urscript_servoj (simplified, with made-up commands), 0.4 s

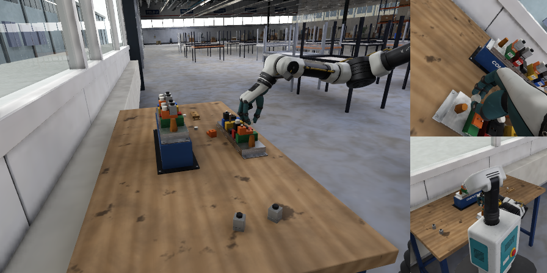R joints 13 58 85 56 -64 2, 479 -568 1020, 0 1 -100, 100 -9 -1, 11, tips 15 35 124, 24 61 125, 5 61 125, -10 42 56, -22 42 51. Torso joints 448. Base. Camera 978 214 1327, -34 -86 -37, -92 38 -4
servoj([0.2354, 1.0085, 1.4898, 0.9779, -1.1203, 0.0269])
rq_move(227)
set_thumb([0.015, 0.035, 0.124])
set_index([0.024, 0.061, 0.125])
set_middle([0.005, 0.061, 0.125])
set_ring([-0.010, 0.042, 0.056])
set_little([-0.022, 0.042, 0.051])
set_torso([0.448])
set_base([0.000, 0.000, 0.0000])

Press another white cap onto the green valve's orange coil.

servoj([0.4102, 0.9505, 1.2146, 0.9412, -1.1258, -0.1333])
rq_move(255)
set_thumb([0.017, 0.059, 0.114])
set_index([0.022, 0.048, 0.120])
set_middle([0.005, 0.050, 0.119])
set_ring([-0.010, 0.042, 0.057])
set_little([-0.021, 0.041, 0.052])
